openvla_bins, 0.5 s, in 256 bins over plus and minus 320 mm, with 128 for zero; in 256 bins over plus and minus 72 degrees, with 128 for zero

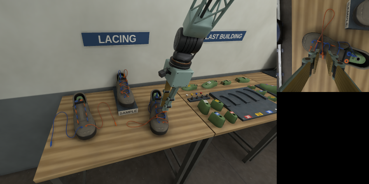R 144 71 680, -12 78 61, -18 -63 76, 24. Camera 585, 3 -82 -56

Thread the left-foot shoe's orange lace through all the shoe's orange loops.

138 135 135 130 142 131 35
